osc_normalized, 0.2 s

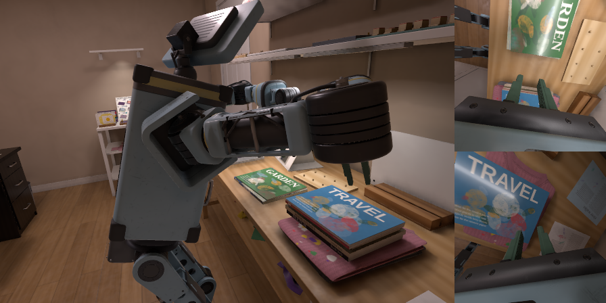R 442 -324 231, 25 -10 -96, 63 -74 24, 30. L 428 10 208, 0 1 -100, 100 4 0, 30. Base. Camera -56 -816 535, 27 91 -31, 95 -31 -7

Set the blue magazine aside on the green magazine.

[0.030, -0.053, -0.083, -0.008, 0.064, 0.208, 0.46, 0.039, -0.157, -0.140, 0.000, -0.002, 0.012, 0.45, 0.000, 0.000, 0.000]
